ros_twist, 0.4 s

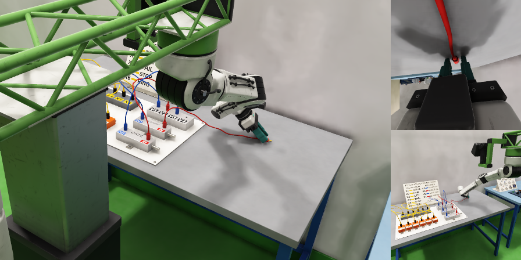R 975 -27 870, 26 -66 -71, 93 37 0, 26. Base. Camera -507 -482 1813, 75 39 -53, 51 -86 8

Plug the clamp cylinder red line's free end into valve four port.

twist: {linear: {x: 0.000, y: 0.000, z: 0.000}, angular: {x: 0.00, y: 0.00, z: 0.00}}
gripper: {position: 0.000}
cmd_vel: {linear: {x: 0.000, y: 0.000}, angular: {z: 0.000}}
